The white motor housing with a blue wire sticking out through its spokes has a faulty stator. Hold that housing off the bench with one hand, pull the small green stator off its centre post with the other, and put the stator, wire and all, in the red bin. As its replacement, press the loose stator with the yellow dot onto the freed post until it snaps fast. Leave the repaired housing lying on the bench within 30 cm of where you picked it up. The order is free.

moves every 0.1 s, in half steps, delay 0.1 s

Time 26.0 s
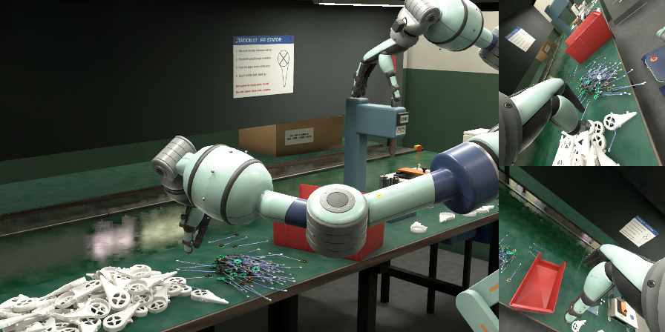C512 R573542659500600500431500573096t515488623i521606624m504606625r487607622e658516685 L472608580484598507462501407010t515470624i515436626m506456574r490460566e536577514

Lt500525502i503473502m499491532
Lt500535499i507465499m498464547
Lt501532497i505472497m498445539
Li506484497m501450520
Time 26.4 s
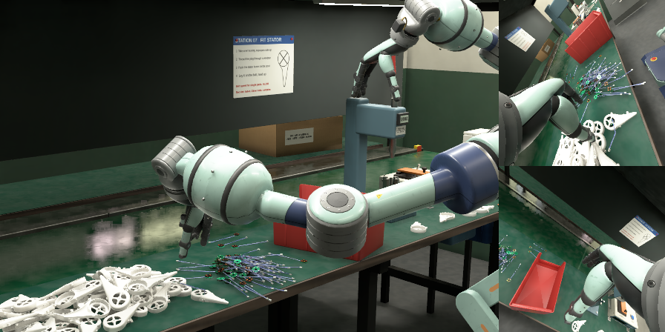C512 R573542659500600500431500573096t515488623i521606624m504606625r487607622e658516685 L472608580484598507462501407075t515503625i520401626m504426622r490460566e536577514

Lt500509498m502469503
Lm502487499
hold
L503502496t500497501i500503501m500505500
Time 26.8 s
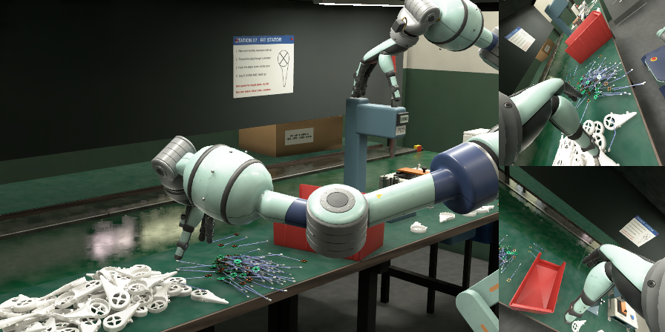C512 R573542659500600500431500573096t515488623i521606624m504606625r487607622e658516685 L472608580484598507462501407096t515512623i524396625m506395625r490460566e536577514

L505506497500498500500t500494501i500507500m500509500
L505514497t500491501i500510500m500512500
L505518497498498498500t500489500i500510499m500511500e496504522
L507520497t500489500i500509500m500511500
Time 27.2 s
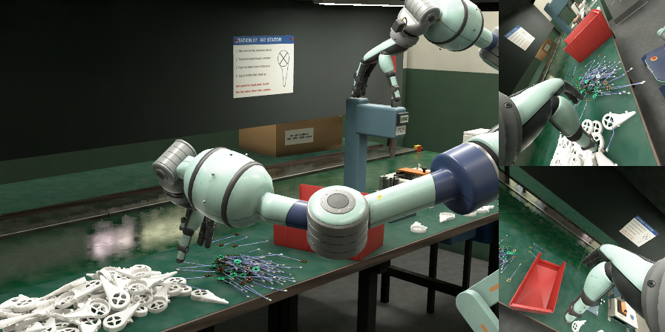C512 R573542659500600500431500573096t515488623i521606624m504606625r487607622e658516685 L472611580485599506463500407081t515503624i523407625m506407625r490460566e537577514

L505518495500498498500t500489500i500509500m500511500
L507520495500498498500t500489500i500510500m500511500
L507520495500496500500t500489500i500510500m500505500
L507520495498496500500t500496500i500505500m500505500
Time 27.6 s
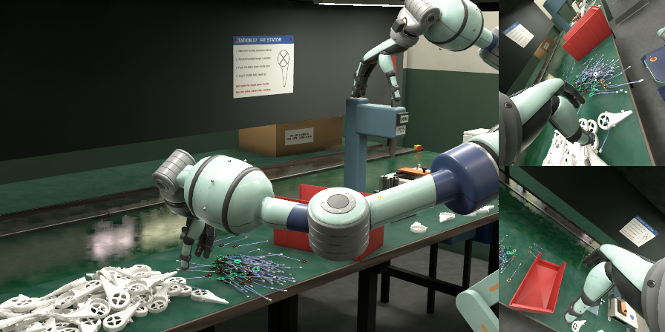C512 R573542659500600500431500573096t515488623i521606624m504606625r487607622e658516685 L472616579486599506465500406055t515489624i523419625m506419625r490460566e537578513

L505520495t500497500i500503500
L505518497500498498500t500499500m500501500
L505514497t500494500i500503500m500502500r500500499
L505508497t500498500i500501500m500501500r500500501
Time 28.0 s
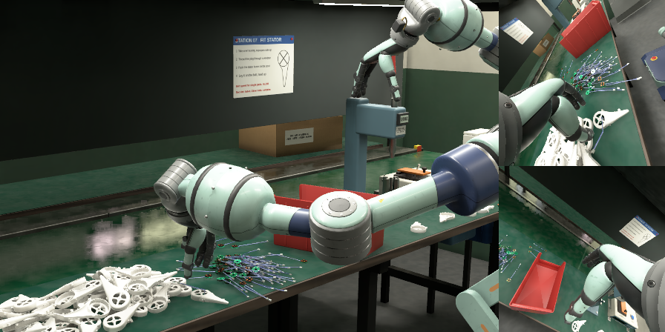C512 R573542660500600500431500573096t515488623i521606624m504606625r487607622e658516685 L473619579487599505466500406050t515486624i523421625m506421625r490460566e538579513

Lt500497500i500502500m500502500r501500500
Lt500501500i500499500m500499500r500500501
Lm500499500
Lm500499500
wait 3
L503504496496500499500t500496500i500503500m500503500
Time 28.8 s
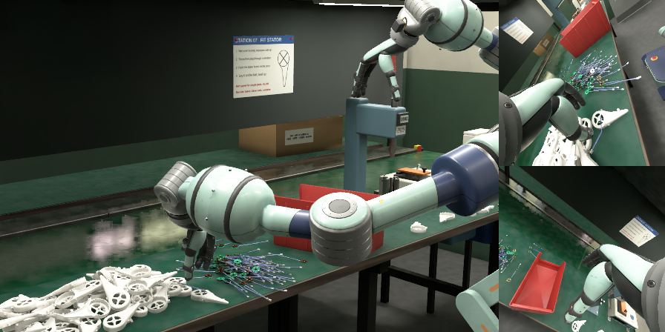C512 R573542659500600500431500573096t515488623i521606624m504606625r487607622e658516685 L473620579487599505466500406048t515485624i523422625m506422625r490460566e538580512

L503510496492498501500t500493500i500507500m500507500
L503514496490498500500t500490500i500510500m500510500
L503514496490498500500t500489500i500511500m500511500
L503516496490498500500t500498500i500501500m500501500
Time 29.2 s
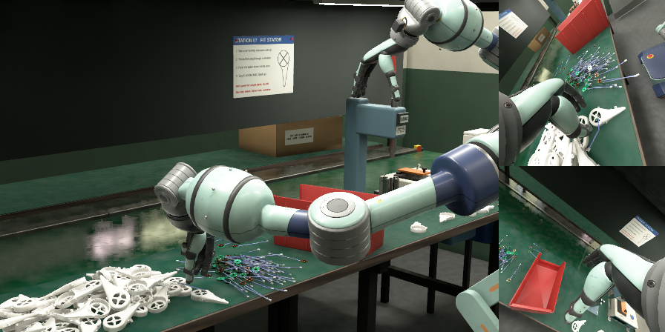C512 R573542659500600500431500573096t515488623i521606624m504606625r487607622e658516685 L473623578487599498467493406029t515475624i523432625m506432625r490460566e537580514

L503518496488500500500t500494498i500503499m500503499r500500498
L503514496490500500500t500499500i500502500m500502500r501500500
L503510496492498501500t500497500i500504500m500504500
Lt500498501m500503501r500500501
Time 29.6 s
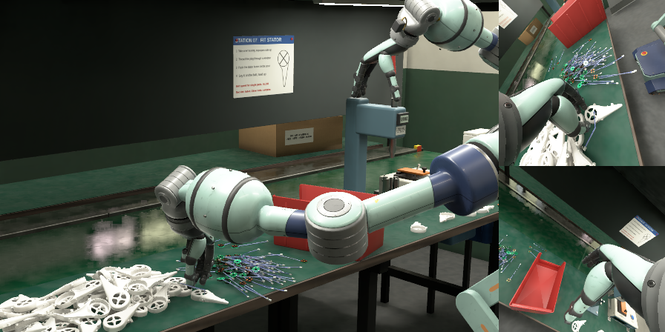C512 R573542660500600500431500573096t515488623i521606624m504606625r487607622e658516685 L472627578487599490468486406022t515472624i523435625m506435625r490460566e536581517

Lt500497500m500502500
Lt500492498i500504499m500504499r500500498
Lt499500500i501500500m500501500r500501500
Li500500501r500500501
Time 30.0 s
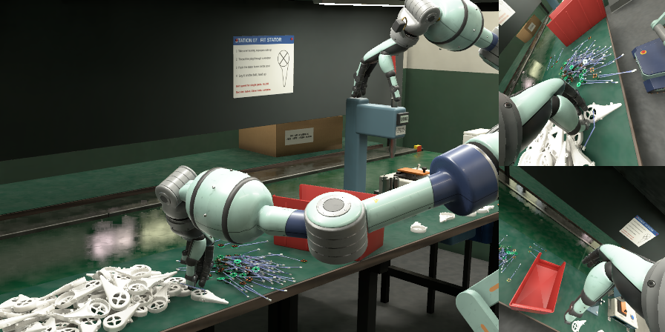C512 R573542659500600500431500573096t515488623i521606624m504606625r487607622e658516685 L472627578487599489468486406013t515466623i524438625m506438625r490460565e536581517

L504502499i500499501r500500501
L504504499m500499500
L504506499
L502504498
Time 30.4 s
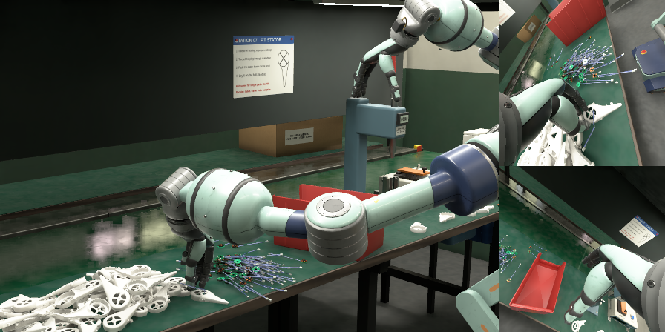C512 R573542659500600500431500573096t515488623i521606624m504606625r487607622e658516685 L472627578487599489468486406018t515470624i524437626m506437625r490460566e537581517

L502504498
L502504498
L504506499
L505498497
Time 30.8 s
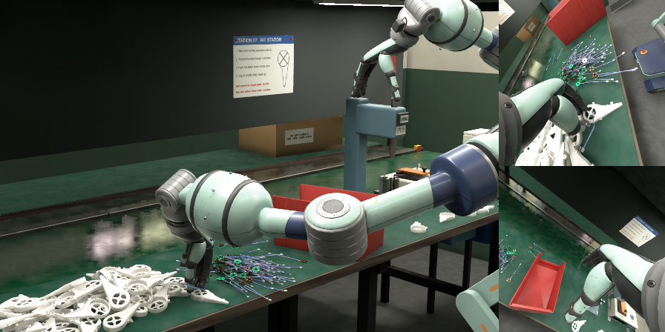C512 R573542659500600500431500573096t515488623i521606624m504606625r487607622e658516685 L472628578487599489468486406018t515470624i524438625m506437625r490460566e536581517

R502500498 Li500499500
hold
hold
hold
hold
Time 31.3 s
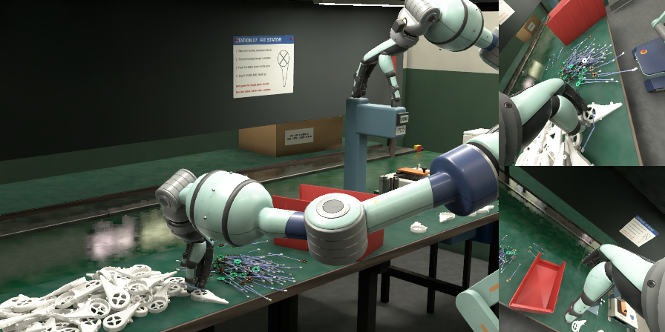C512 R573542660500600500431500573096t515488623i521606624m504606625r487607622e658516685 L472628578487599489468486406018t515470624i524437625m506437625r490460566e536581517

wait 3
L503502496
L503504496
hold
hold
Lt506501500
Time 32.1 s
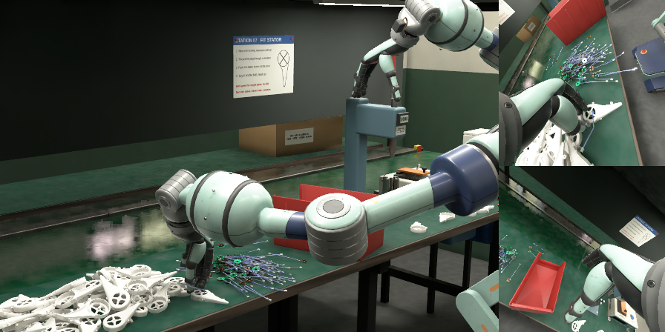C512 R573542660500600500431500573096t515488623i521606624m504606625r487607622e658516685 L472628578487599489468486406018t515470624i523437625m506437625r490460566e537581517

hold
Lt506501500
Lt505500500
Lt504500500
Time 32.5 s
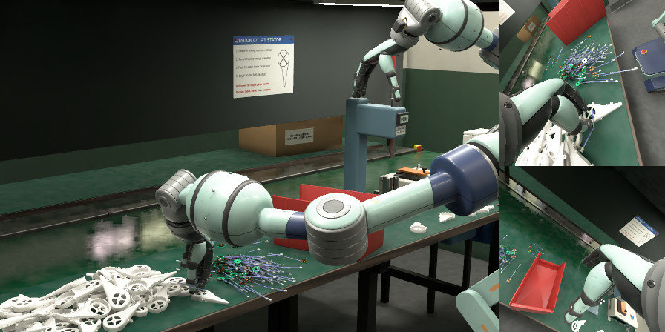C512 R573542660500600500431500573096t515488623i521606624m504606625r487607622e658516685 L472628578487599489468486406019t522471624i523437625m506437625r490460566e537581517

Lt504500500
Lt504500500
hold
Lt503500500
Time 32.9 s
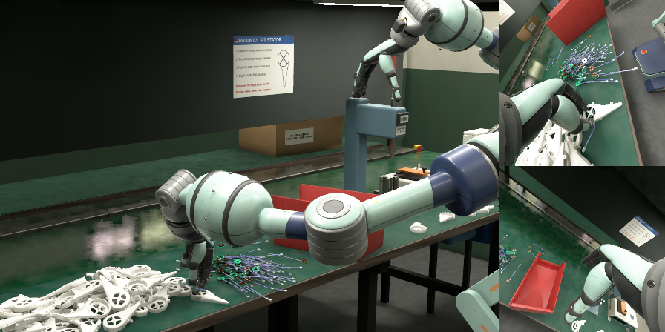C512 R573542660500600500431500573096t515488623i521606624m504606625r487607622e658516685 L472628578487599489468486406019t526471624i523437625m506437625r490460566e537581517

Lt503501500
hold
Lt502500500
Lt502500500
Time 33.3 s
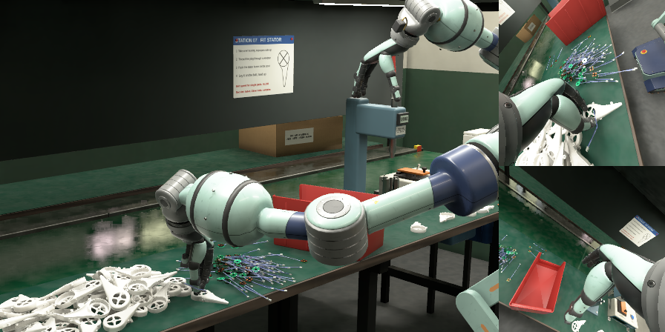C512 R573542660500600500431500573096t515488623i521606624m504606625r487607622e658516685 L472628578487599489468486406020t529471624i523437625m506437625r490460566e536581517

Lt502500500
Lt502500500
Lt502500500
hold
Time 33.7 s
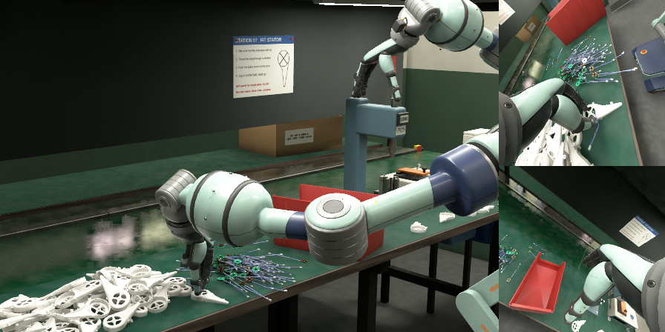C512 R573542660500600500431500573096t515488623i521606624m504606625r487607622e658516685 L472628578487599489468486406020t532471624i523437625m506437625r490460566e536581517

hold
Lt501500500
Lt501500500
Lt501500500
